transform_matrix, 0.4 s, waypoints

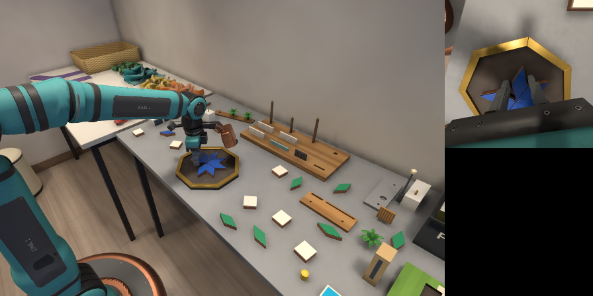R 535 246 35, 0 0 -100, 41 91 0, 36. Base. Camera 387 -508 637, 25 77 -59, 94 -35 -5
matrix: -0.914 0.405 -0.002 0.535 0.405 0.914 -0.001 0.246 0.001 -0.002 -1.000 0.035; gripper: 0.036
base: 0.000 0.000 0.000

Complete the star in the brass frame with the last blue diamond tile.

matrix: -0.914 0.405 -0.001 0.530 0.405 0.914 0.000 0.264 0.001 -0.001 -1.000 0.052; gripper: 0.039
